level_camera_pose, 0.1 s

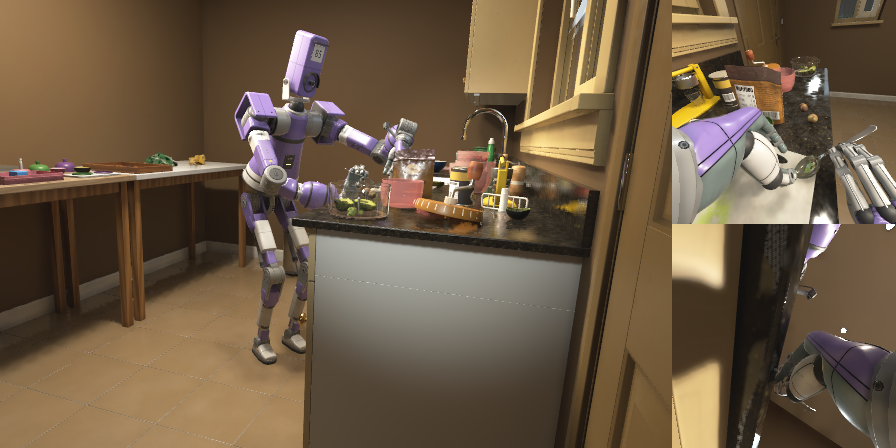R 108 137 1650, 17 -17 -97, 31 -92 22, 0, tips 16 40 124, 22 53 126, 4 53 124, -12 48 121. L 200 117 1665, -47 88 -11, -24 -1 97, 15, tips 15 -25 124, 15 -68 125, 6 -43 74, -10 -40 66. Base. Camera 1099, 1 19 98, 100 -4 0
R527534662517483403531408522000t500500500i500500500m500500500r500500500 L550529666453588489476499597015t500500500i500500500m500500500r500500500 B500500500

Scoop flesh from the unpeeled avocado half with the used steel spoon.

Rt501510496i499493497m500498500r500499499 Lr500501499
